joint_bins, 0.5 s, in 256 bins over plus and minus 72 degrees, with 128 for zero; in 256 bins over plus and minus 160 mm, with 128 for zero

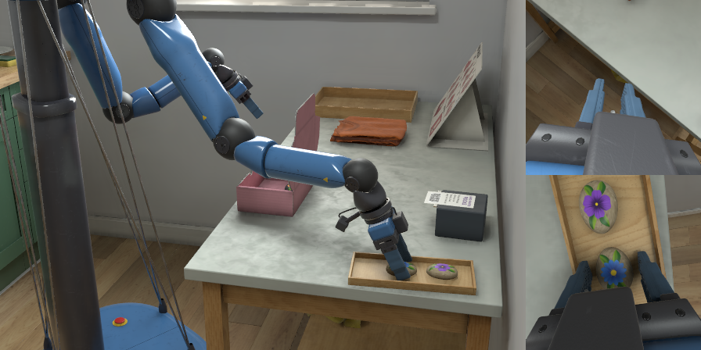R joints 73 31 61 9 -67 -21, 294 -807 782, 26 -35 -90, -81 -59 0, 65. L joints -16 11 105 6 -80 -9, 593 47 886, 54 -26 -80, -43 -90 0, 26. Torso joints 641. Base. Camera -790 -1663 1530, 59 72 -37, 77 -64 -3

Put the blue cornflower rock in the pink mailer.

128 128 128 128 128 128 105 128 128 128 128 128 128 70 128 128 128 128
